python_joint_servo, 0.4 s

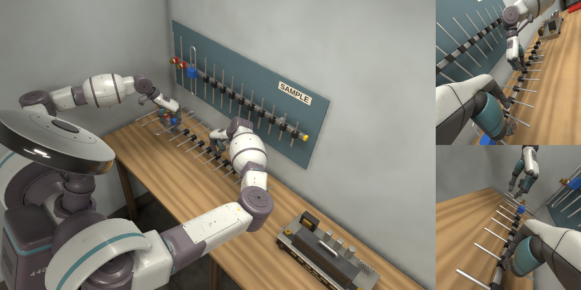R joints 99 9 -83 63 100 -59 -45, 798 195 115, 0 0 -100, -1 100 0, 0, tips 21 48 152, 25 68 154, 9 54 89. L joints 78 74 -54 100 93 -57 -21, 702 442 194, 1 0 -100, -77 64 0, 19, tips 21 -31 153, 23 -85 155, 9 -54 93. Torso joints 474. Base. Camera 10 -599 1211, 51 52 -68, 73 -68 4
right.servo_j([1.731, 0.163, -1.441, 1.102, 1.743, -1.035, -0.778])
right.gripper.move(0.000)
right.move_thumb(0.021, 0.048, 0.152)
right.move_index(0.025, 0.068, 0.154)
right.move_middle(0.009, 0.054, 0.089)
left.servo_j([1.356, 1.299, -0.943, 1.741, 1.630, -0.997, -0.373])
left.gripper.move(0.019)
left.move_thumb(0.021, -0.031, 0.153)
left.move_index(0.023, -0.085, 0.155)
left.move_middle(0.009, -0.054, 0.093)
torso.move(0.474)
base.move(0.000, 0.000, 0.000)

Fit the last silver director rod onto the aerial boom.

right.servo_j([1.735, 0.162, -1.436, 1.102, 1.745, -1.039, -0.778])
right.move_thumb(0.021, 0.046, 0.153)
right.move_index(0.024, 0.070, 0.155)
right.move_middle(0.009, 0.054, 0.093)
left.servo_j([1.354, 1.298, -0.944, 1.739, 1.630, -0.996, -0.374])
left.move_index(0.022, -0.085, 0.155)
left.move_middle(0.009, -0.054, 0.092)
torso.move(0.475)
